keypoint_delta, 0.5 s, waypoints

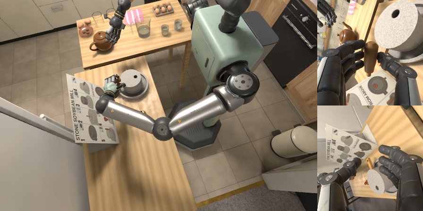R -343 813 823, -50 61 -61, 16 76 63, 33, tips 0 -26 145, 23 24 147, 0 24 147, -23 25 146. L -285 866 548, 1 50 87, 41 79 -46, 21, tips 0 21 145, 23 -18 146, 0 -18 147, -23 -18 146. Base. Camera 1065, -3 91 41, 100 4 0

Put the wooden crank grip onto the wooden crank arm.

R500500500500496497501503503t500500500i500500500m500500500r500500500 L502516508476448531474474503t500490497i500506498m500506498r500505498 B500500500
